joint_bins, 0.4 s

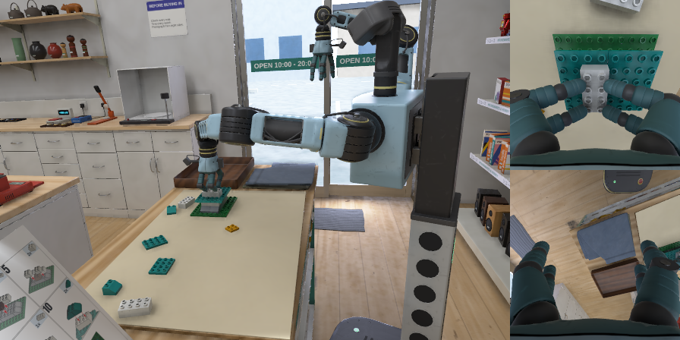R joints 2 140 27 92 -36 107 112, 360 -310 426, 0 0 -100, 0 100 0, 112, tips 19 -66 131, 19 66 131, -19 66 131, -19 -66 131. L joints 101 28 -111 71 -76 78 -30, 574 177 76, 0 0 -100, 36 -93 0, 17, tips 19 16 108, 19 -17 108, -19 -17 108, -19 17 108. Torso joints 649. Base. Camera -171 1039 518, 52 -80 -31, -85 -53 -6

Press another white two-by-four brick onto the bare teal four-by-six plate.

128 128 128 128 128 128 128 255 128 128 128 128 128 128 128 128 128 128 128 128 130 129 129 130 128 130 129 59 128 130 129 128 127 128 128 127 128 128 129 129 128 128 128 128
